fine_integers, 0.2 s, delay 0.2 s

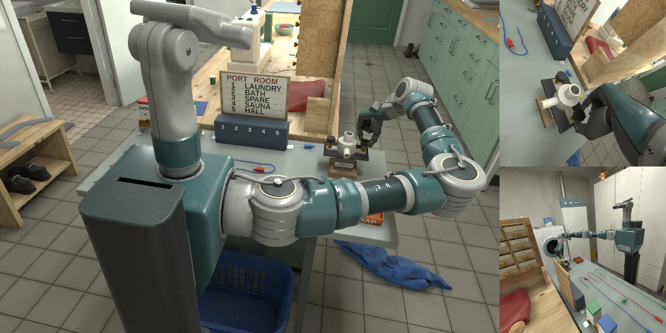R 594 -372 1008, 1 1 -100, 79 61 1, 13, tips 14 27 124, 15 66 125, 6 43 71, -9 40 63, -21 40 57. Base. Camera -380 -223 1558, 80 18 -58, 22 -97 0
59413,-37208,100812,13856,28147,198,1264,1370,2675,12407,1532,6617,12496,647,4259,7082,-944,3982,6305,-2110,3966,5692,0,0,0

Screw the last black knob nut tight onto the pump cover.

59452,-37121,100839,16154,26893,152,0,1600,4880,11762,1794,4765,11907,647,4267,6943,-981,4024,6090,-2096,3929,5513,-3,0,4
